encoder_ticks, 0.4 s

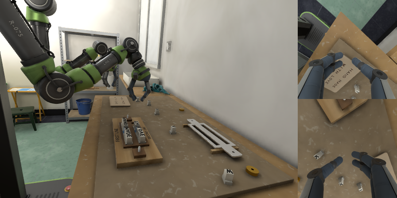R joints -30 18 105 -30 -98 -136, 532 -17 889, -5 2 -100, -90 42 6, 21, tips 0 -20 146, 12 19 147, -12 18 147. L joints 6 -9 138 -17 -92 -158, 407 289 896, 0 -1 -100, 83 56 0, 21, tips 0 20 146, 12 -19 147, -12 -18 147. Torso joints 569. Base. Camera 380 -706 1080, 28 92 -27, 96 -27 7
1707,2250,3239,1707,931,501,21,0,-20,146,12,19,147,-12,18,147,2120,1944,3619,1851,1000,247,21,0,20,146,12,-19,147,-12,-18,147,569,0,0,2048

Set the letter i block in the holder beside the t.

1586,2414,2976,1662,957,659,21,0,-20,146,12,19,147,-12,18,147,2121,1944,3620,1852,1000,247,21,0,19,146,12,-19,147,-12,-19,147,569,0,0,2048
